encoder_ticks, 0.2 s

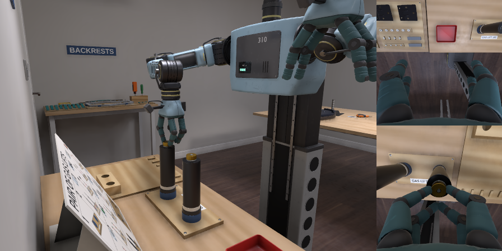R joints 76 34 -89 111 77 -88 163, 401 -73 197, -1 0 -100, 8 -100 0, 21, tips 18 -19 130, 19 18 131, -19 3 129, -19 -8 129. L joints -38 87 67 126 106 -115 127, 321 371 412, 0 0 -100, 0 -100 0, 112, tips 19 66 131, 19 -66 131, -19 -66 131, -19 66 131. Torso joints 775. Base. Camera 758 632 416, -50 -84 -21, -86 51 0
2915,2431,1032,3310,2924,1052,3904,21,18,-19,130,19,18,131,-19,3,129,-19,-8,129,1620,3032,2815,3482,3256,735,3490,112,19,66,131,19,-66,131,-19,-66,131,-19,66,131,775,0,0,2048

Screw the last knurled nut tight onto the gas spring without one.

2925,2445,1026,3311,2933,1059,3684,27,18,-23,130,19,22,131,-19,7,129,-19,-11,129,1620,3032,2815,3482,3256,735,3491,112,19,66,131,19,-66,131,-19,-66,131,-19,66,131,775,0,0,2048
